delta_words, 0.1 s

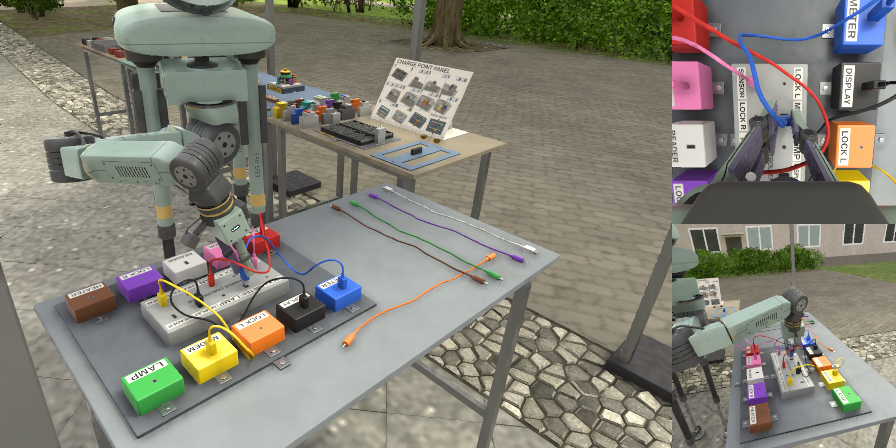R -165 535 838, 24 95 22, 67 0 -74, 17. Base. Camera 628, 2 46 89, 100 -3 0

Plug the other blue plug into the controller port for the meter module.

R left 1 down 4 near 1 tipaway 1 tipright 1 close 9 B500500500
